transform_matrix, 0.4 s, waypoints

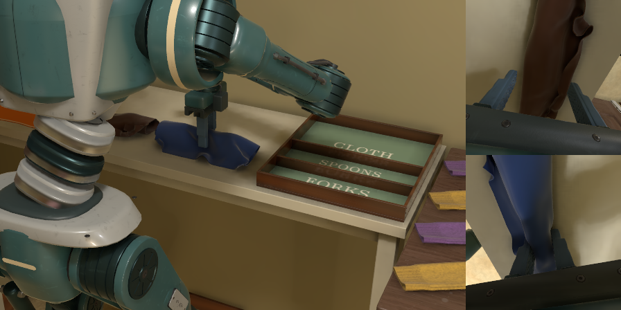R 382 -81 30, -2 -1 -100, 100 -6 -2, 24. L 418 195 67, -1 0 -100, -100 1 1, 75. Base. Camera -886 -650 719, 82 33 -46, 38 -93 1
right matrix: 0.061 0.998 -0.020 0.382 0.998 -0.062 -0.013 -0.081 -0.014 -0.019 -1.000 0.030; gripper: 0.024
left matrix: -0.010 -1.000 -0.013 0.418 -1.000 0.010 -0.001 0.195 0.001 0.013 -1.000 0.067; gripper: 0.075
base: 0.000 0.000 0.000

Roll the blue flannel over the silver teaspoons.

right matrix: 0.061 0.998 -0.020 0.382 0.998 -0.061 -0.014 -0.081 -0.015 -0.019 -1.000 0.032; gripper: 0.021
left matrix: -0.010 -1.000 -0.013 0.418 -1.000 0.010 -0.001 0.194 0.001 0.013 -1.000 0.067
